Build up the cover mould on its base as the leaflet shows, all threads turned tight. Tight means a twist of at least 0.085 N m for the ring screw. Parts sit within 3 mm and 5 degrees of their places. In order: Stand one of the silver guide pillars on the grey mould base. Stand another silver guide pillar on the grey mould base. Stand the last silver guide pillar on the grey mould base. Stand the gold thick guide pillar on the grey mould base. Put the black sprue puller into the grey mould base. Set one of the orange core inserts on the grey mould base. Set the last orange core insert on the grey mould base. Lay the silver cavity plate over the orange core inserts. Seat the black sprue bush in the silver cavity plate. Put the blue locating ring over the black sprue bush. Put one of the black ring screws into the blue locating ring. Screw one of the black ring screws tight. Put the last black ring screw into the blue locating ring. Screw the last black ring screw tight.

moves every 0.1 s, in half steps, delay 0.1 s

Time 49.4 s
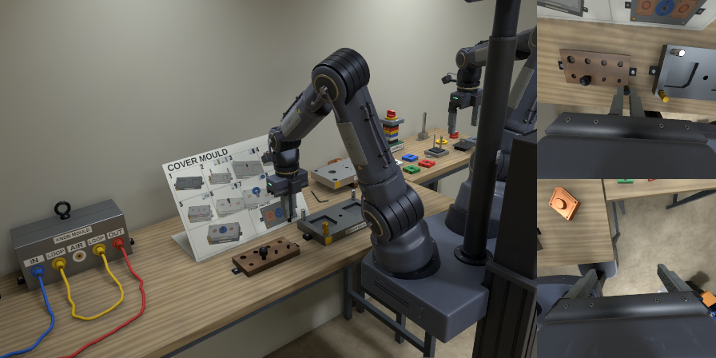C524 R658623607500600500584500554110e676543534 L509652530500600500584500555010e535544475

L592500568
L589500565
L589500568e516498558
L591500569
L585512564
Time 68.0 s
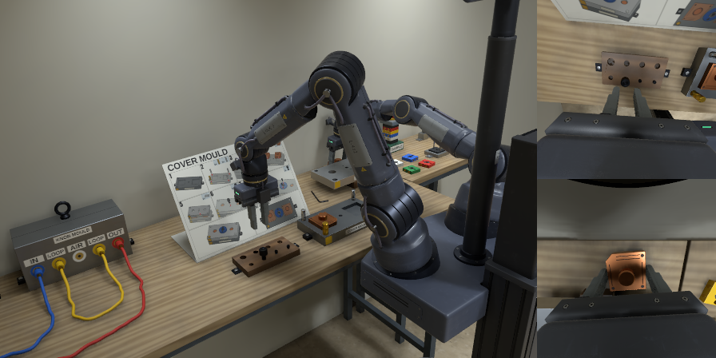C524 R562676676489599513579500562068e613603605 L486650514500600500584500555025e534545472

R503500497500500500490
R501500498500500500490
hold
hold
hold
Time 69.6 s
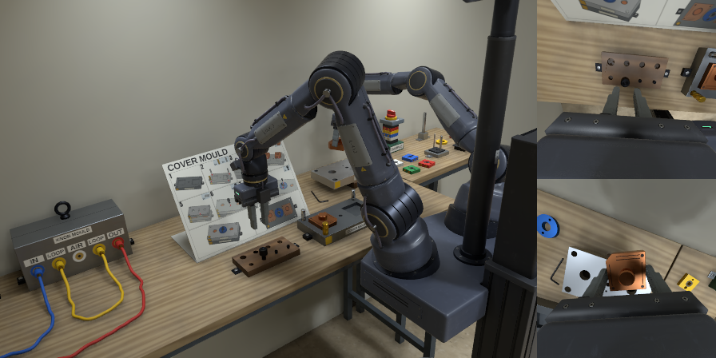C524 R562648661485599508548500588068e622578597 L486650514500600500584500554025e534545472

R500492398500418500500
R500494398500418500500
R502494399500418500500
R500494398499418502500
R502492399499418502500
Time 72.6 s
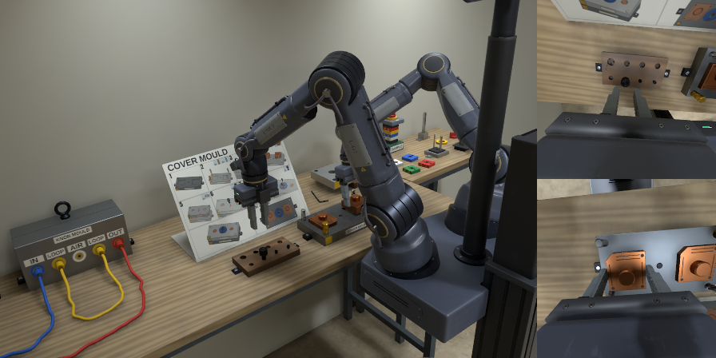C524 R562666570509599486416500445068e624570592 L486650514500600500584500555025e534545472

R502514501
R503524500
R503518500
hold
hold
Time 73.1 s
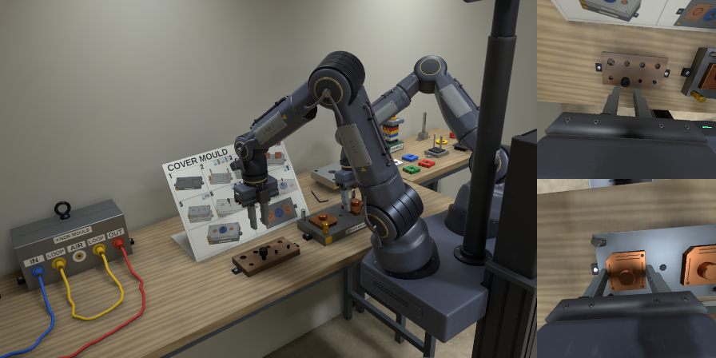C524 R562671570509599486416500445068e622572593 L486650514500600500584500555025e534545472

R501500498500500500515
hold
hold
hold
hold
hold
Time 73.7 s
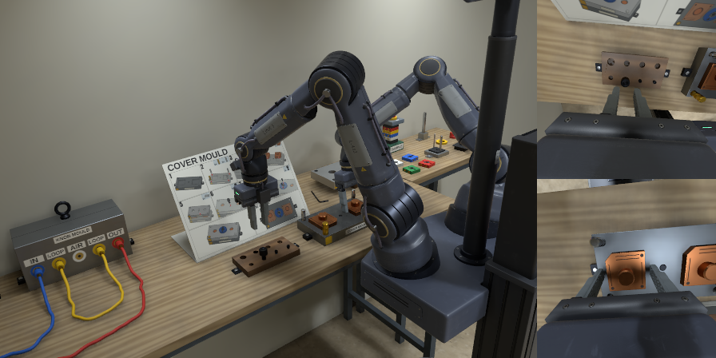C524 R562671570509599486416500445083e622573593 L486650514500600500584500554025e534545472

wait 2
R503474500 L514500514500500500532
R505448504500502500474 L527500533
R509434521502510501500 L544502556
R515434541502524501500 L555504571
R517452551502548501500 L562506579
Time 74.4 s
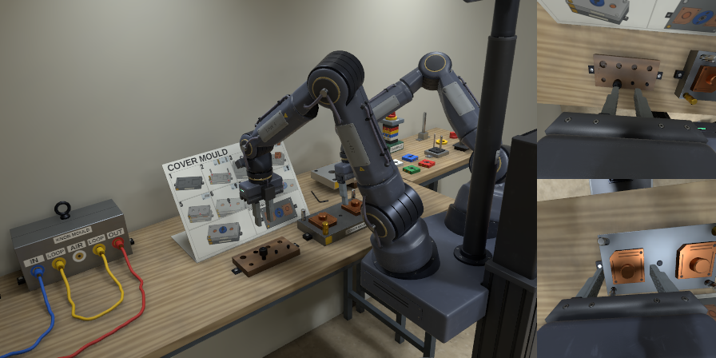C524 R562663572509599486415500448079e626569591 L490650520500600500584499555035e533545474

R516472555504568501500 L563506580
R516488558504578501500 L563506580
R518492565504580501500 L562504582
R520496572503580500500 L562504582
R522498576504580498500 L563504580
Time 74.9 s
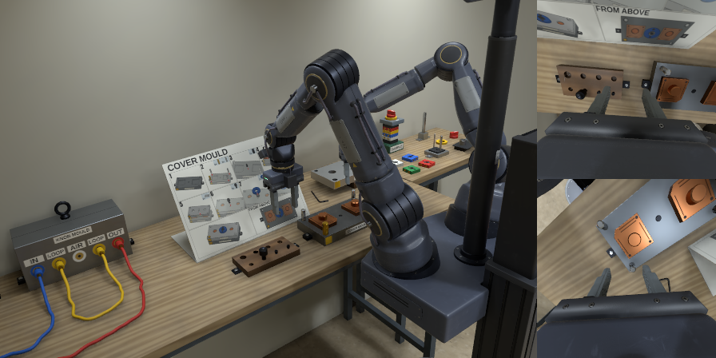C524 R566656587500599486400500502057e637563589 L506652541500600500584500555057e532546485

R522498579504582498500 L563506580500500500500
R523498578505580497500 L563506580
R523498578505582497500 L562506582
R523500578505582497500 L561506583
R523498578503582497500 L558506583
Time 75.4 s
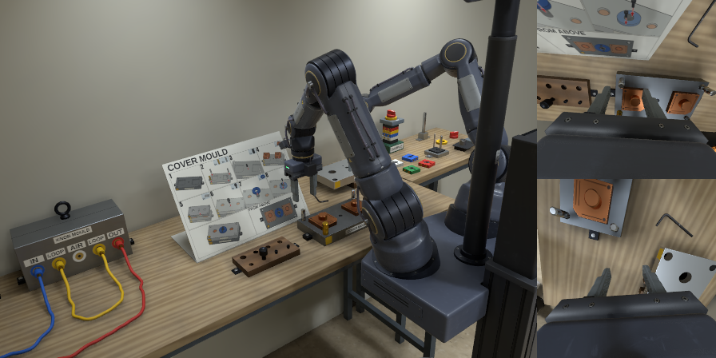C524 R572655607494600492426501567057e640560587 L521654562500600500584500555057e534548501

R523498578503580497500 L555508584
R525498576503580497500 L551508585
R523498578501580496500 L547510590
R523500578500582494500 L541510593
R523500575500580494500 L534512592
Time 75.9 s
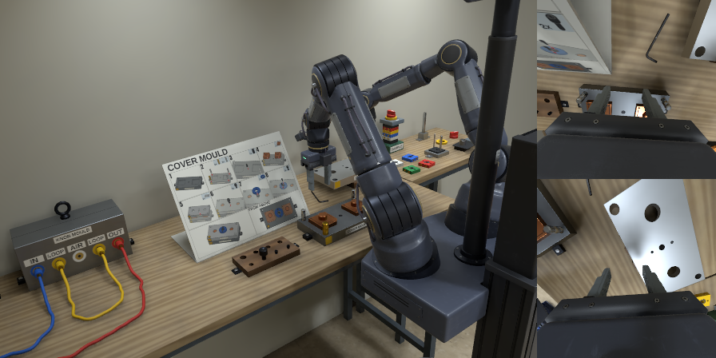C524 R578655627494600499489500599057e639561588 L535656585500600499584500555057e539555519

R524498573501580496500 L530512594
R526498572501582496500 L526512596
R524502565500582494500 L520512596
R519506558498580496500 L516514598
R516514553497566497500 L512514594
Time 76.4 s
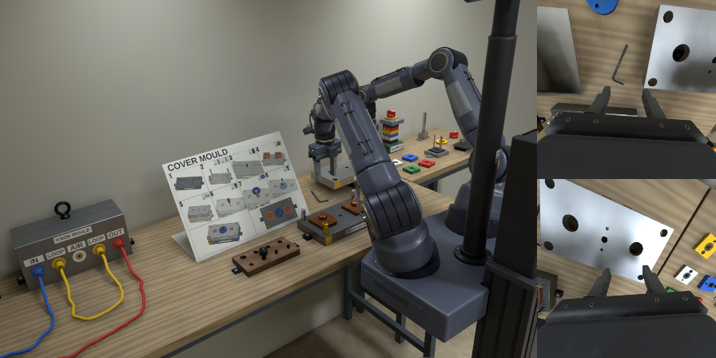C524 R584656646498600501558500582057e633566591 L542660610500600499584500555057e545568538

R515522547498550499500 L508514586
R513530534498530499500 L504510566
R507530519 L502506541
R503520505 L499498517
R500506500
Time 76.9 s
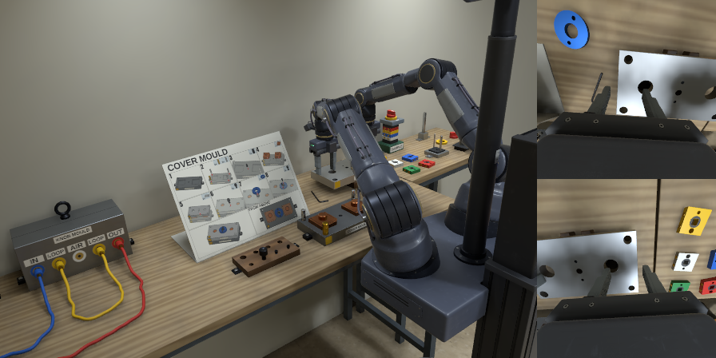C524 R587662657500600499584500554057e629574597 L545663629500600499584500554057e549587552

hold
L500498497
hold
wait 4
R498498496 L498498496
L497498495
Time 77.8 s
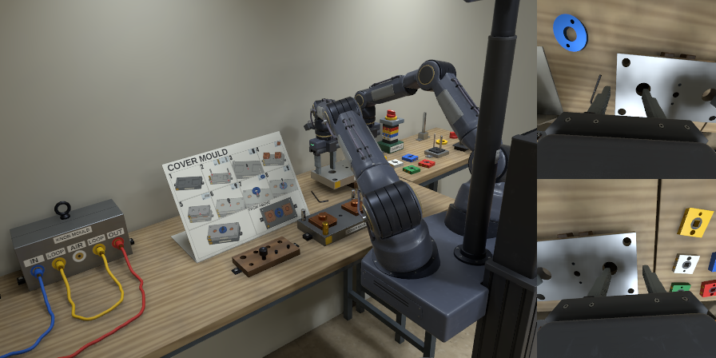C524 R587663657500600500584500554057e629575597 L544663630500600500584500554057e549588553

hold
hold
hold
R501502498503500500500 L498504499
R500506500 L498510499
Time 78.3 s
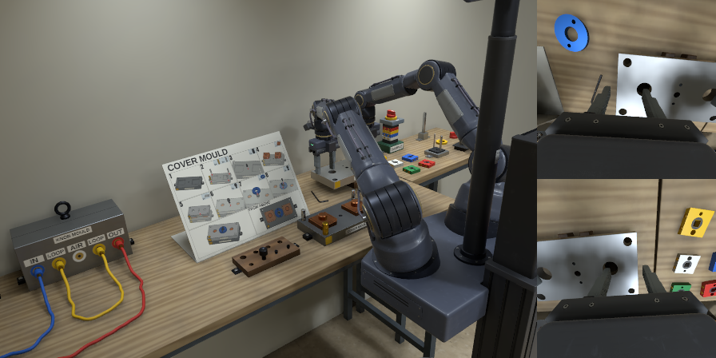C524 R587663657500600500584500554057e628575597 L544663629500600500584500555057e549588552

R500512500 L498514499
R498516499 L500514497
R500516497 L500514497
R500512497 L500512497
hold
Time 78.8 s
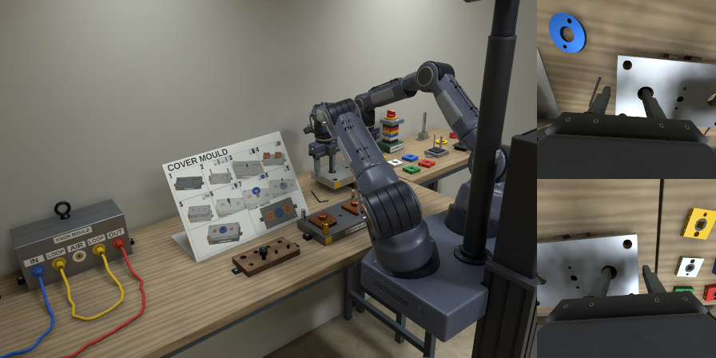C524 R587667658500600501584500554057e628576598 L544667630500600500584500555057e549589553

hold
R500498497
hold
R500498497500500500460 L500500497500500500460
R500498497500500500460 L500500497500500500460
R500498497500500500460 L500498497502500501460
hold
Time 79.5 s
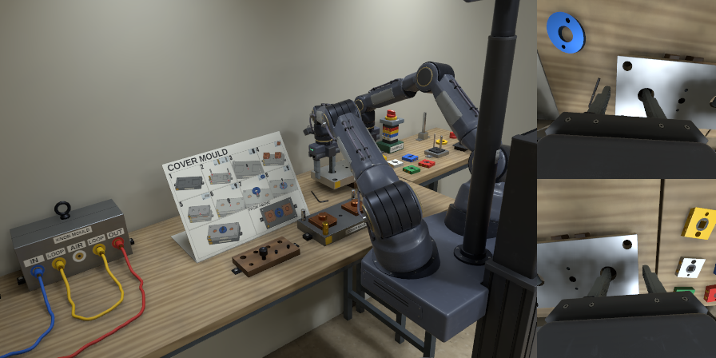C524 R587667658500600501584500554056e628576598 L544668630500600500584500555057e549590553

R500498497500500500460
R498498496500500500461 L501500496500500500460
L501500496498500499490
L501500496498500499490
L501500496500500500490
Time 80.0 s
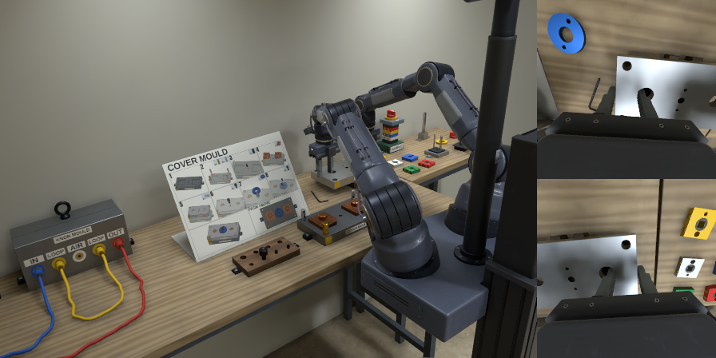C524 R587667658500600501584499554039e628576598 L544667630500600500584500554039e549590553

hold
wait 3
R498472493 L501476493
R499448489 L502450488
R506418471e525458477 L508420472
R514412449 L516412450
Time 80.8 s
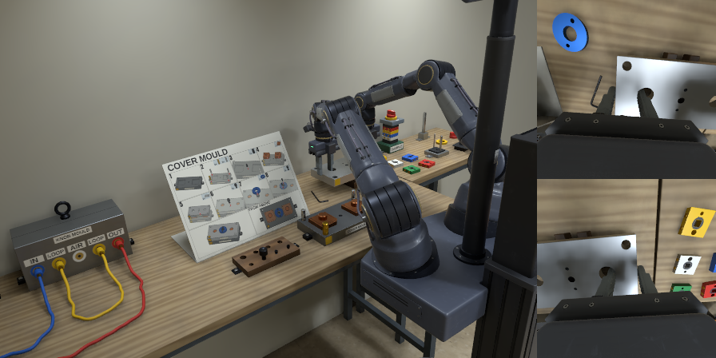C524 R587663657501600500584499554039e628574597 L544663629500600500584500555039e549587552

R521422423 L524422423
R524448407 L527450410
R526472401 L529474401
R525486400 L528488400
R518490399 L520490399
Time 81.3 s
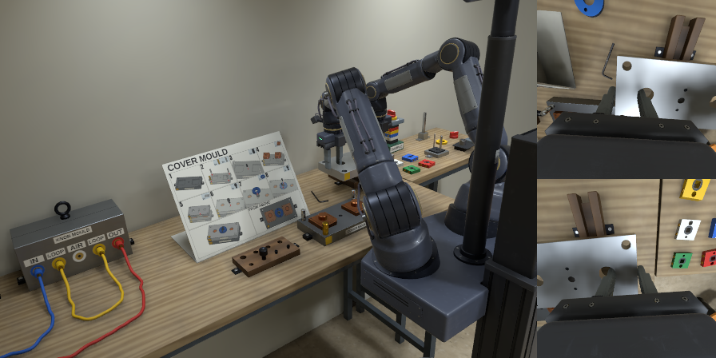C524 R593651637501600501584499554039e639558584 L550651609500600501584500555039e549565536

R510490396499500502500 L512492397
R497490395 L499490397
R485490398 L486492399
R469490400 L471492402
R459490407 L461492407
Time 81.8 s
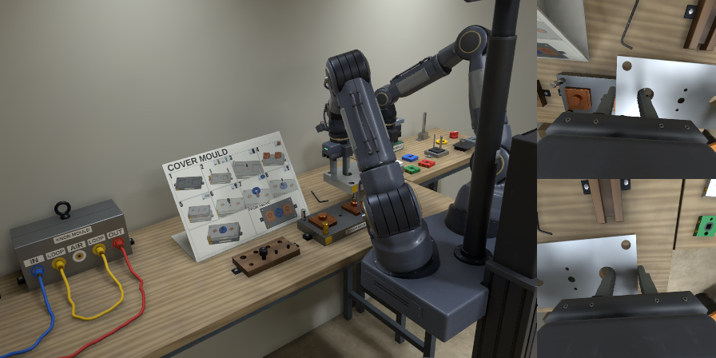C524 R594650611500600501584499554039e646549572 L550651583500600501584500554039e547551518

R449492409 L450492410
R444492415 L444492415
R438492416 L438494418
R437492420 L437494420
R437496423 L439498424
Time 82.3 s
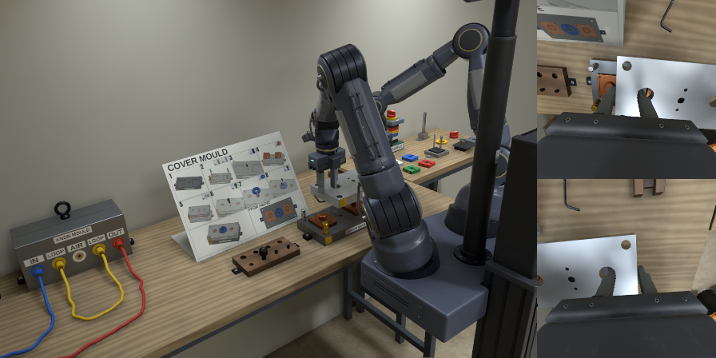C524 R580650589501600501584499554039e641547566 L537651561500600501584500554039e540545499

R442502427 L443502428
R459510447 L459512447
R476514469 L476516469
R489508488 L491510489
R498498496
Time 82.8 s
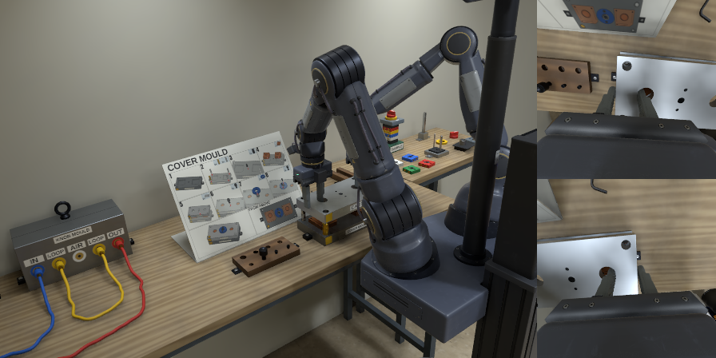C524 R568654576501600501584499554039e630548564 L525654548500600501584500555039e537544488

hold
hold
hold
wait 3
R501494498499500504500 L503496500
R501498498 L502500501
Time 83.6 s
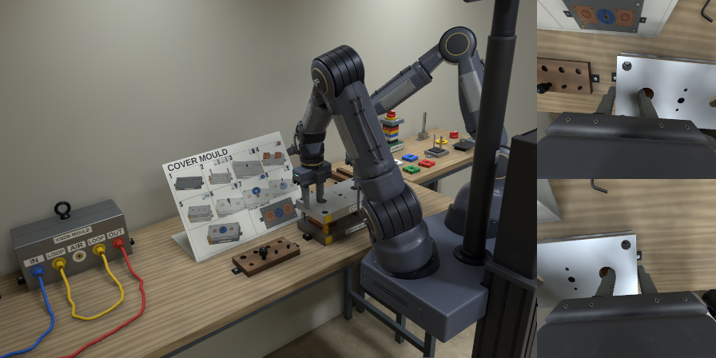C524 R568654576501600501584499554039e629548564 L525655548500600501584500554039e537545489

R501502498 L502508501497500500500
R501504498 L503512500
R501504498 L501508498499500502500
R500502497
R501498496 L503494497
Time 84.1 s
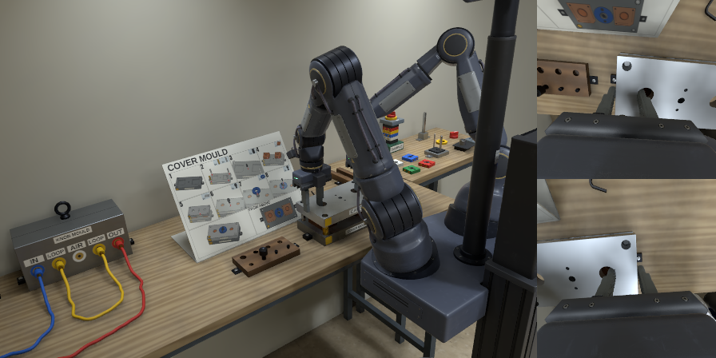C524 R568657576500600501584500554039e628549564 L525658548500600500584500554039e536545491

hold
hold
L503492500
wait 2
R501494498 L503494500
R501506498 L503506500
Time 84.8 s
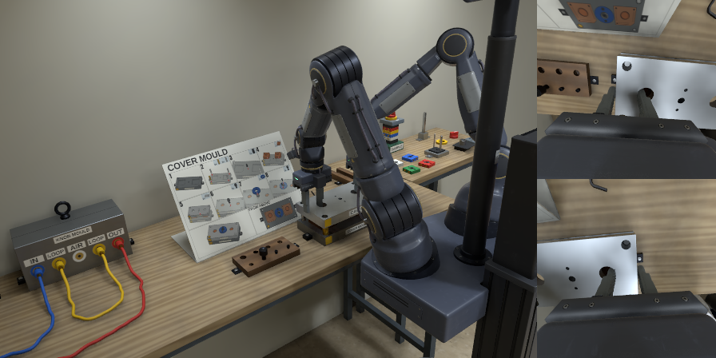C524 R568658576499600500584501554039e628549565 L525658548499600500584501554039e536545492

R501520498 L503520500
R501528498 L503528500
R501526498 L503526500
R503512497 L503512500
L501500498
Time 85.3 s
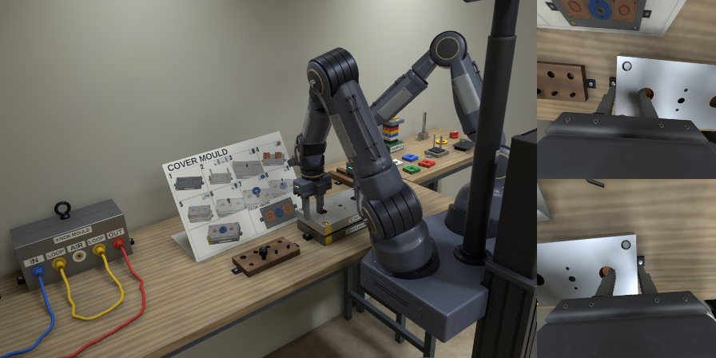C524 R568665576499600500584501554039e625551566 L525665548499600500584501554039e535547497

hold
R501494498
R501500498500500500513 L503498500500500500513
hold
hold
hold
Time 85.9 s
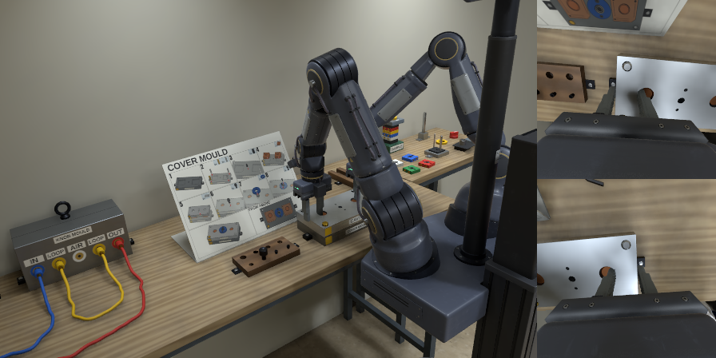C524 R568665576499600500584501554039e624551566 L525665548499600500584501554039e535547498

hold
hold
hold
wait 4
R504500501 L503498500
hold
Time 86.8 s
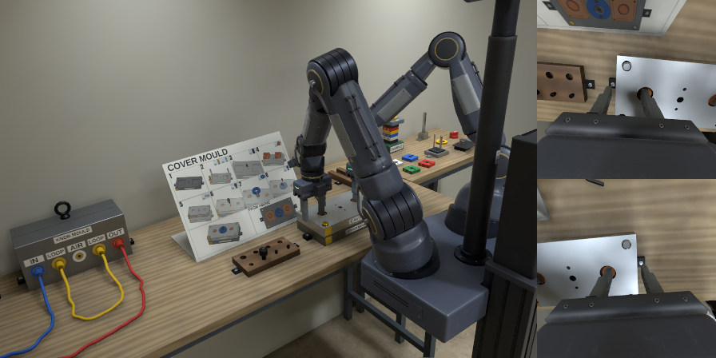C524 R568665576499600500584501554052e624551566 L525665548499600500584501554052e535547498

hold
hold
R499480502 L498478493
R489462509500496500528 L489462485500500500490
R464464533506482502500 L464464462
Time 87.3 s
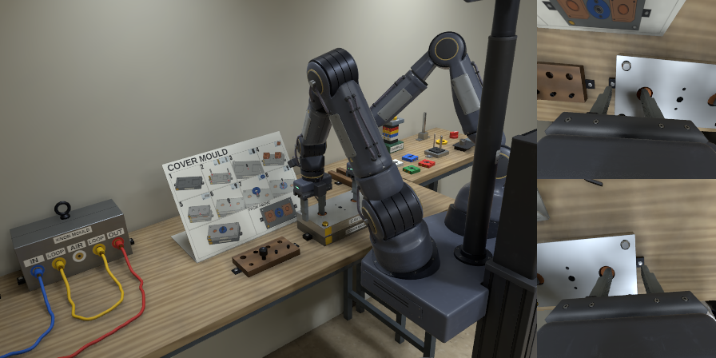C524 R568664576499600500584501554052e624551566 L525664548499600500584501554052e535547496

R439482559509468505500 L437482438
R423500571509460508500 L422498425
R420506576509458511500 L420504424
R420510576511458512500 L423506424
R421508574511458512500 L423506424
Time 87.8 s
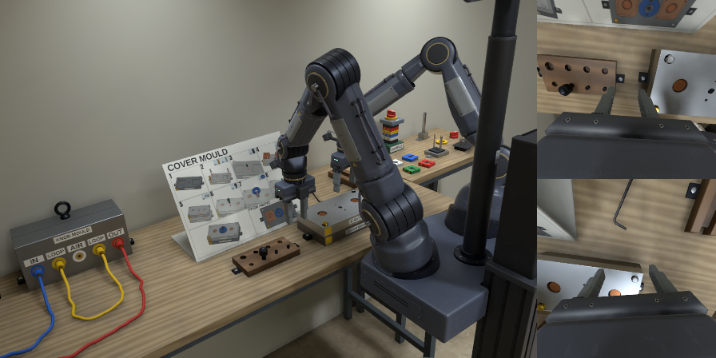C524 R553660590493600505567500574080e619556572 L510660534500600500584500554042e533545483

R421510574508458512500 L421508423500498500500
R422508573507460514500 L426512426
R418510575507458514500 L435520437
R419508573505458515500 L452530451
R419510573504458514500 L474536472
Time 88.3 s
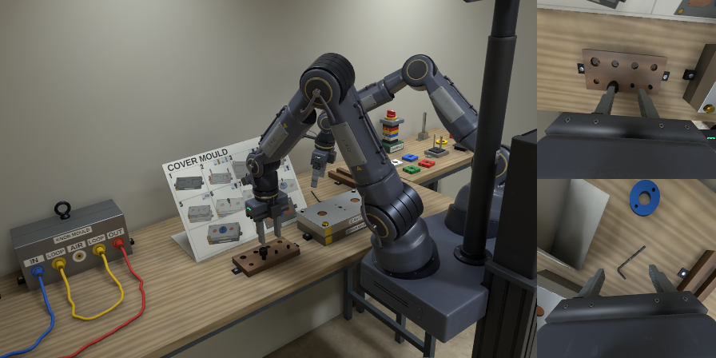C524 R532663610481598507536500593080e610570584 L491663515500600500584500555042e529547478

R421510572503458515500 L491534489
R423512566503456515500 L501520498
R434514559503460515500 L503506500
R454516542501474511500
R474516525
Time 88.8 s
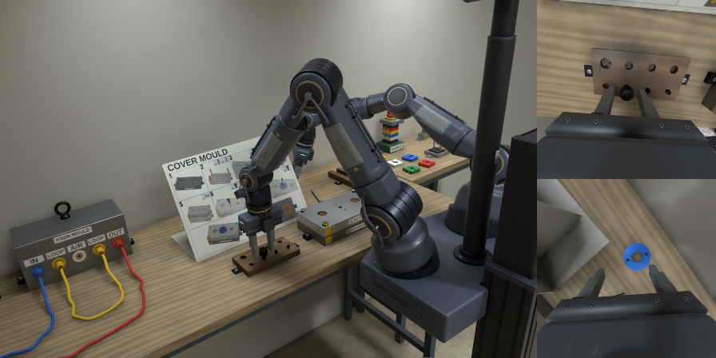C524 R512667627468595499499500600080e600594593 L487670512500600500584500555042e525549482

R488510511
hold
hold
hold
L503498500500500500460
L503498500500500500460
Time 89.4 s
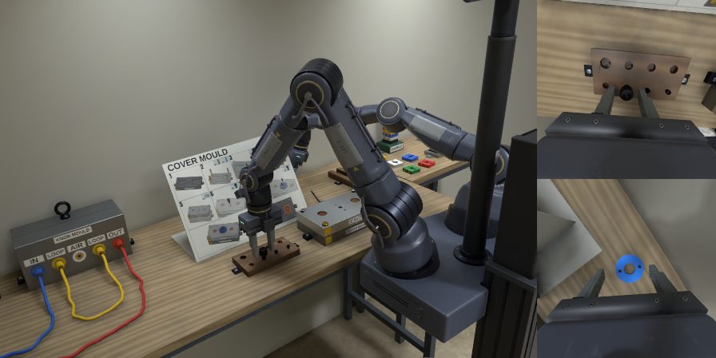C524 R508669631466594498494500600080e596602593 L487670512500600500584500555042e525549482

L503498500500500500460
L503498500500500500464
hold
hold
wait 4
L503488500
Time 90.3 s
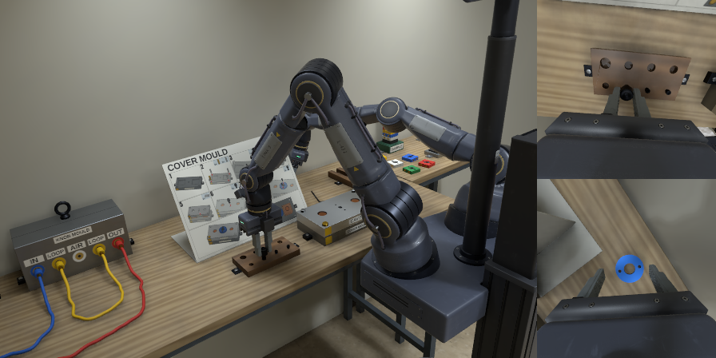C524 R508669631466594498495500600080e596602593 L487670512500600500584500555023e525549482

L503476500
L503460500
L509450502
L533446523
L560450546
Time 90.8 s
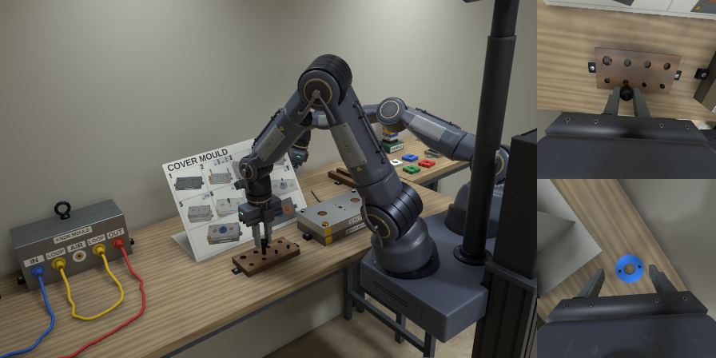C524 R508669631466594498495500600080e596602593 L488662512500600500584500555023e529547478

L579464562
L585476567
L589486571
L586488568
L589490568
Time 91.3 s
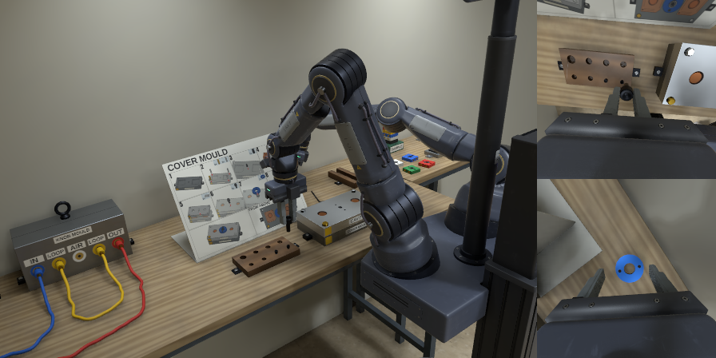C524 R508669631466594498495500600080e596602593 L508655529500600500584500555023e535544475

L586488568
L586488568
L586488568
L591490569
L588490570
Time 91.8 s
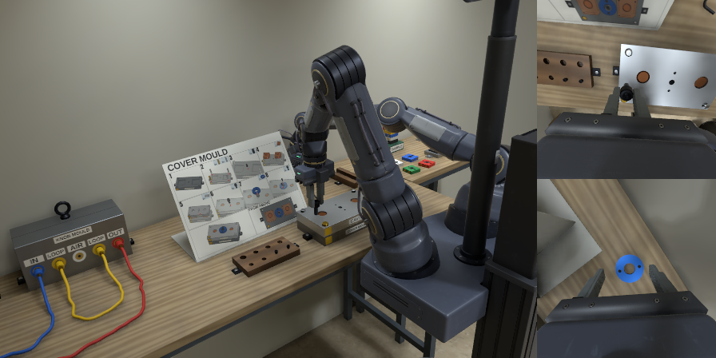C524 R508669631466594498495500600080e596602593 L529652546500600500584500555023e536544484

L580496563
L571502555
L553512540
L529516522e514506536
L512514508
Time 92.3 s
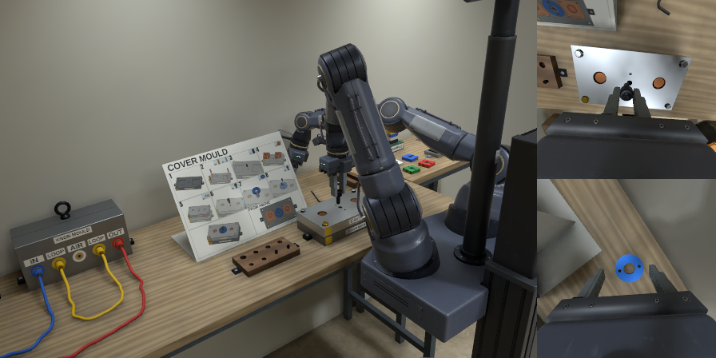C524 R508669631466594498495500600080e596602593 L547653560500600500584500555023e540545499

L504504501
hold
hold
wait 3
L501502498
L503504497
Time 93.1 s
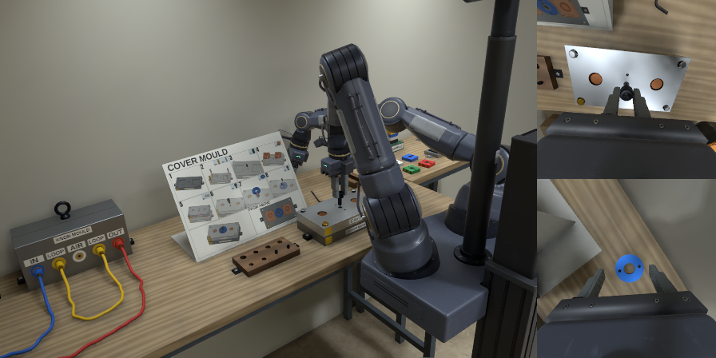C524 R508669631466594498495500600080e596602593 L547655561500600500584500555023e542546501

L503512497
L501516498
L501520498
L501520498
L501518498
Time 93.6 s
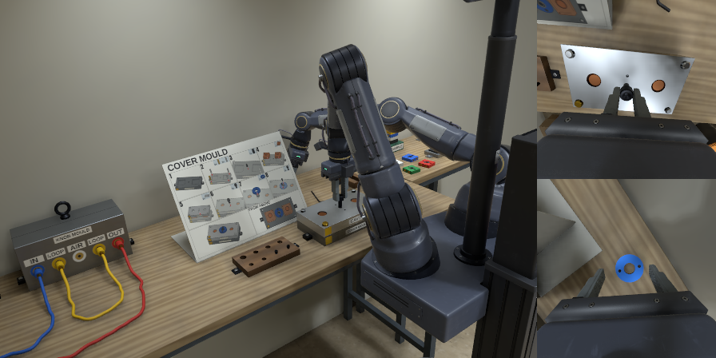C524 R508669631466594498495500600080e596602593 L548657561500600500584500555023e542546503

hold
hold
L500514497500502500511
hold
hold
hold
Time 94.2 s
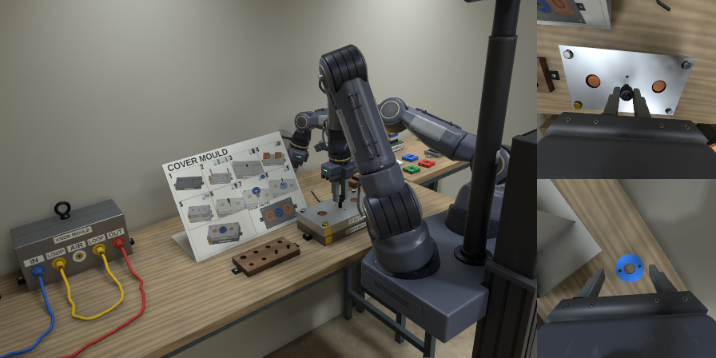C524 R509669631466594498495500600080e596603593 L548658561500600500584500554023e541546503

hold
L503498500500500500500
L503484500
L503466500
L501460498
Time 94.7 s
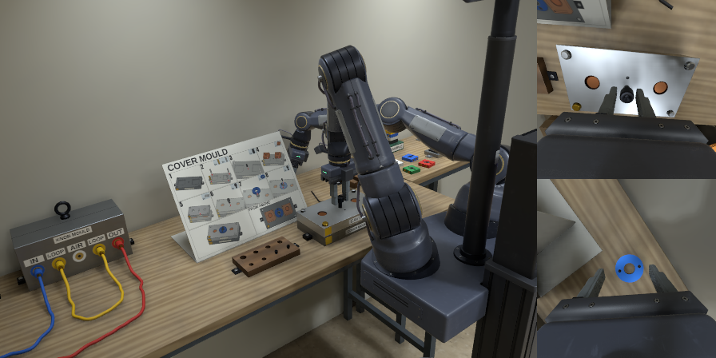C524 R508669631466594498495500600080e596602593 L547659561500600499584500554034e541547504

L501472498
L501486498
hold
hold
L501500498500500500466
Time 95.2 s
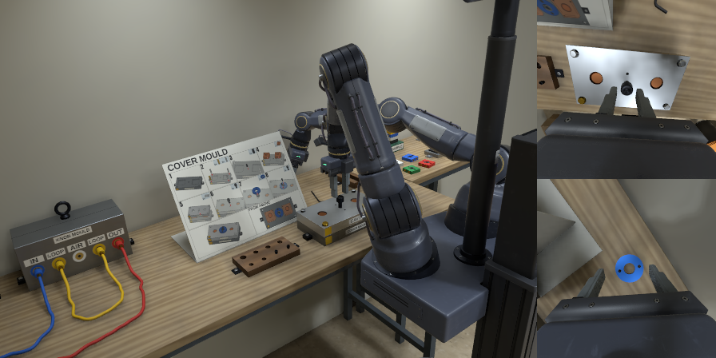C524 R508669631466594498495500600080e596602593 L547653561500600500584500554034e542545500

hold
hold
hold
hold
hold
hold
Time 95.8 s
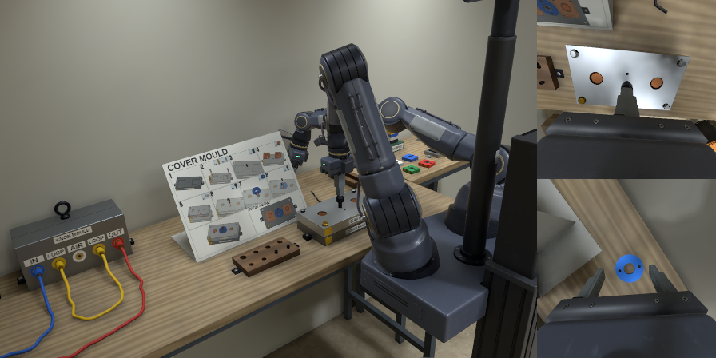C524 R508669631466594498495500600080e596602593 L547654561501600500584500554000e542545500

L501506498
L501514498
L501522498
L501526498
L501536498
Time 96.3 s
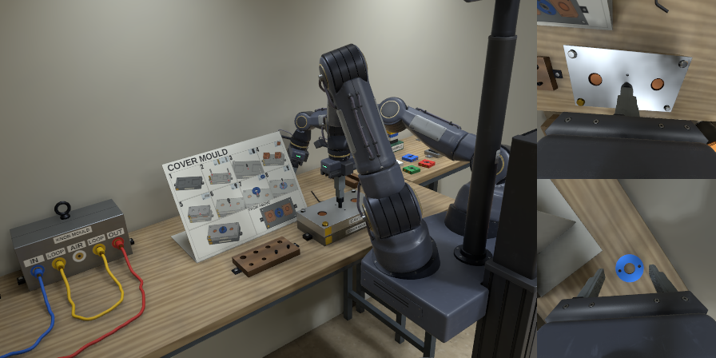C524 R509669630466594498495500600080e596602593 L547655561500600500584500554000e541546501

L501546498
L501548498
L501546498
L501536498
hold
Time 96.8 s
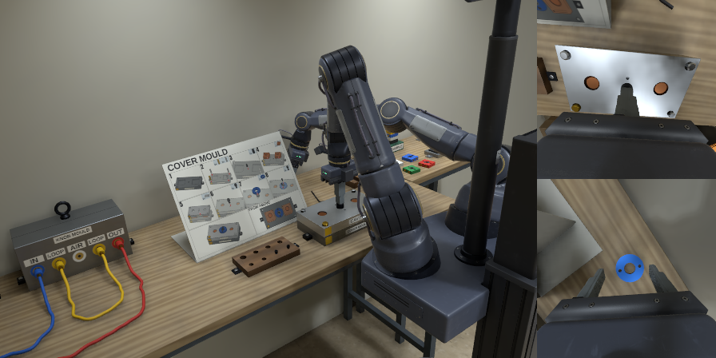C524 R509669630466594498495500600080e596603593 L547661561500600500584500554000e541547505

hold
hold
hold
L501508498
L495486493500500500524
L469472471
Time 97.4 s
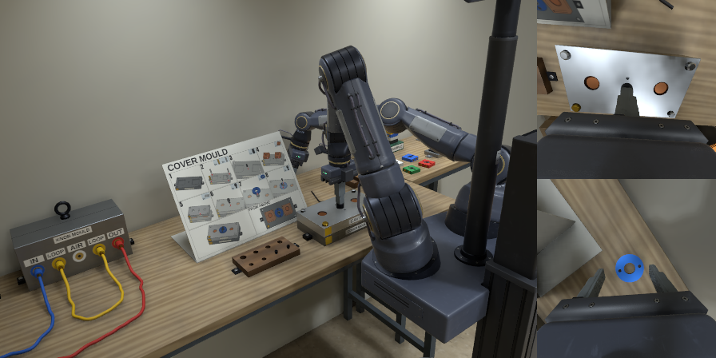C524 R509670631466594498495500600080e596603593 L547660561500600499584500554000e541547505

L441464442
L423476424
R503498497 L419490423
L414498422
L416500423
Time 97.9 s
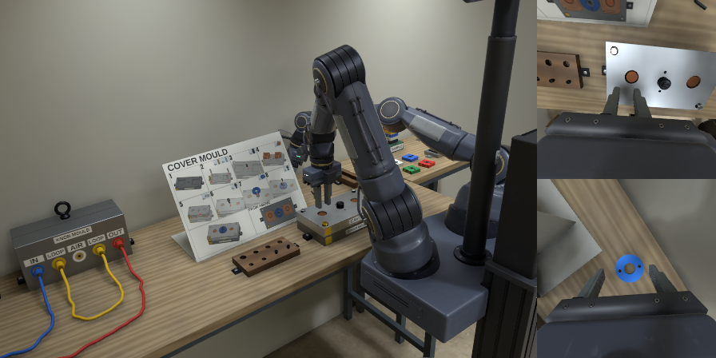C524 R508669631466594498495500600080e596602593 L531655546501600500584499554024e537544489

L416500423
L416502423
L422510428
L434518439
L454526458
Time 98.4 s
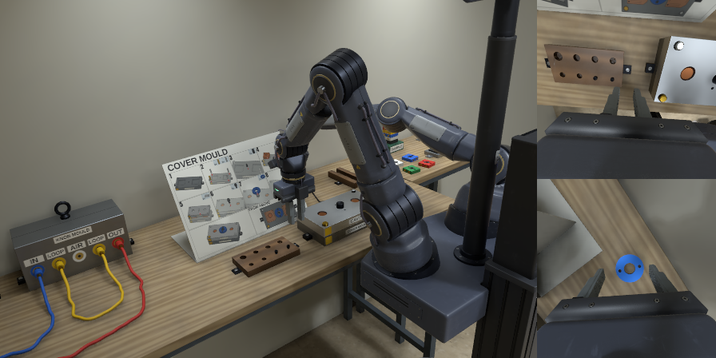C524 R508669631466594498495500600080e596602593 L509657527501600500584499554024e535544476

L475528476
L492520491
hold
hold
hold
hold
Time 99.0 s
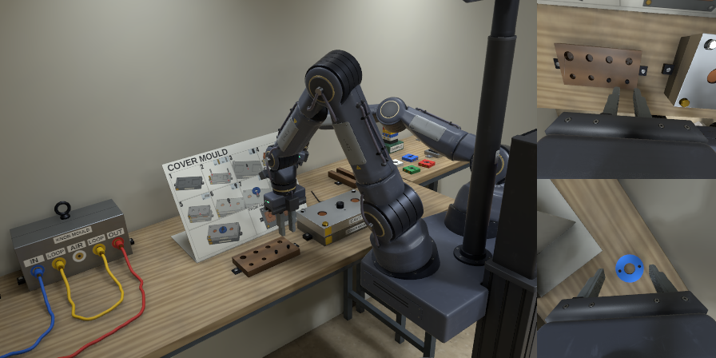C524 R508669631466594498495500600080e596602593 L504661523500600500584500554024e533545477

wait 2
R503510503
R500522506
R500534506
R500538506
R503532503
